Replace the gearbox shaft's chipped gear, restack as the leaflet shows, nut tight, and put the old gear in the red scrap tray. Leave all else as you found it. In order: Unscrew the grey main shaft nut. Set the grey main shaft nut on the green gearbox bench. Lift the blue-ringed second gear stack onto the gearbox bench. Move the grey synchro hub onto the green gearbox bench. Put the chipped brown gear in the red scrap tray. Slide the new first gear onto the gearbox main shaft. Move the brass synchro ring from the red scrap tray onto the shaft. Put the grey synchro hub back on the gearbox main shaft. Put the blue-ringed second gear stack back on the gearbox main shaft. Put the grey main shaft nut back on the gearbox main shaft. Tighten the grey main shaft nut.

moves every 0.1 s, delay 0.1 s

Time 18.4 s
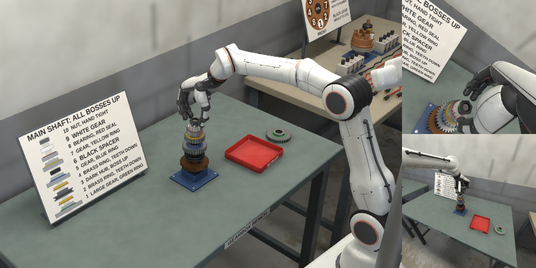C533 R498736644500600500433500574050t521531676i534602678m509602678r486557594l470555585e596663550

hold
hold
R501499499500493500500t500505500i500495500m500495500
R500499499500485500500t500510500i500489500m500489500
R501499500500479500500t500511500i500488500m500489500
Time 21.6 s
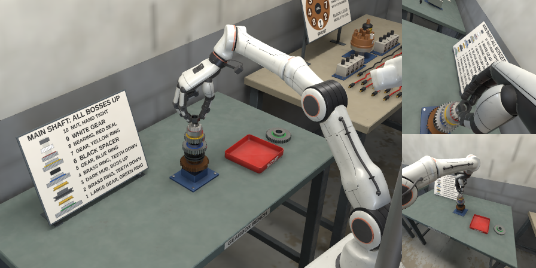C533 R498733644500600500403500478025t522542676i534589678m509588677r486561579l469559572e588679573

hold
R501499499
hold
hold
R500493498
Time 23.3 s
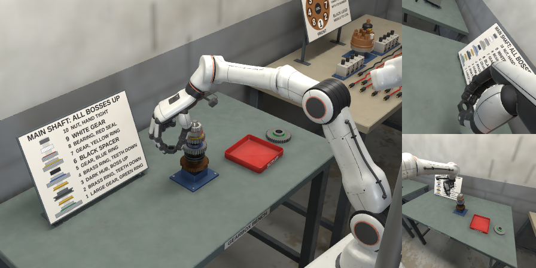C533 R478751614501600500401501484025t522543676i534589678m509589678r486561579l469559572e585670556

R484543474500501501500
R487545478500502501500
R490547481
R493546486
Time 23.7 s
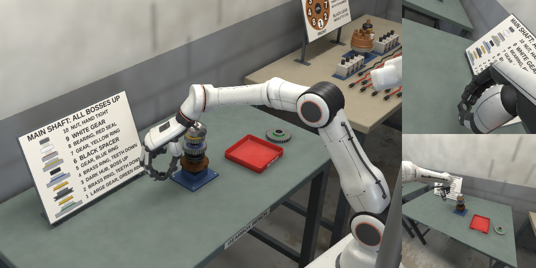C533 R471771604501600500401501486025t522543676i534589678m509589678r486561579l469559572e580672555

R496544491
R499540495
R500531499
R501523500500501501500
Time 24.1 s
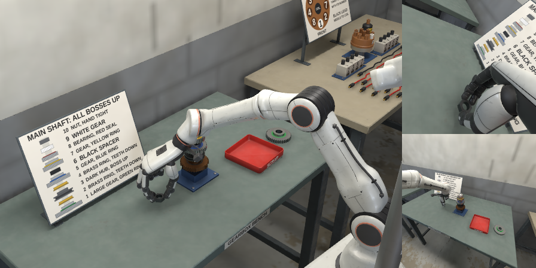C533 R469788601501600500401501486025t522543676i534589678m509589678r486561579l469559572e575677557

R502517500
R502511500
R502507501
R502504500
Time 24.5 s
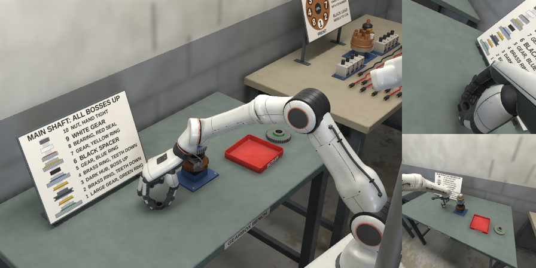C533 R470794601500600500401500486025t522543676i534589678m509588678r486561579l469559572e574678558

hold
hold
Rt501506499i500496499m500497499
R501501500500499500500t500501500i500501500m500500501
Rt500499500m500501500
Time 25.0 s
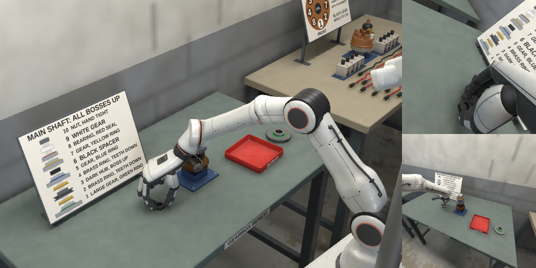C533 R469794601499600500401499486025t522542676i534589678m509588678r486561579l469559572e574678559

Rt500499500i500502500m500502500
Rt500498500i500502500m500503500
Rt500497500i500503500m500503500
R502496500t499490500i500511500m500510500r500498505l501498505
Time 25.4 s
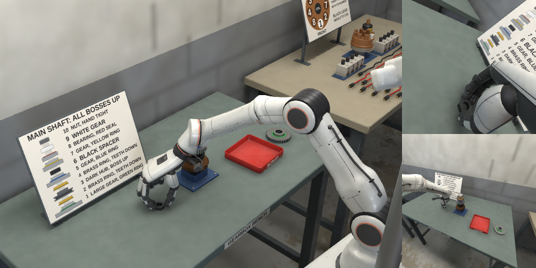C533 R469794601500600500401499486029t522541676i534591678m509591678r486561579l469559572e574679559

R502489500t499482500i499518500m500516500l500498504
R502480500500501500500t499480500i500520499m500518500r500497510l501497508
R502473501t500482500i500517500m500517500l501499505
R504465504500501500500t500484500i500515500m500517500r500500505
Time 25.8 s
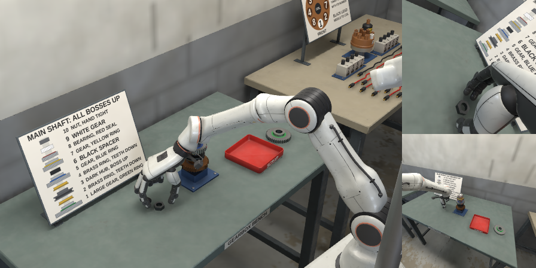C533 R470789601500600500401500487066t521522676i533611678m509609678r486558587l469556578e576676557

R506458509499502499500t500484500i500515500m500517500r500500503l501500502
R510453514498504499500t500487500i500512500m500514500r500500503l500500502
R513451518498505500500t500493500l500500502
R515452522497506500500r500500502l500500503
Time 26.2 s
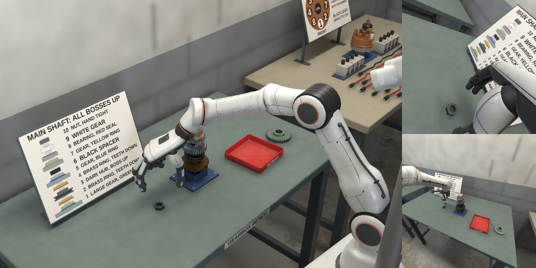C533 R472771606500600498400500491103t521504676i534629678m509629678r486558592l469556582e582671555

R517454525496507499500r500499502
R519458528496508499500
R520460530496509500500
R522462533496510500500
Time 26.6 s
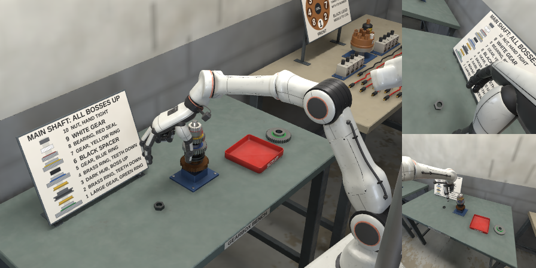C533 R480752617499600493400499502106t521503676i534630678m509630678r486557594l469556584e588669556

R524465534496510500500
R525468536496510500500
R525472536495510500500
R524480534496510500500
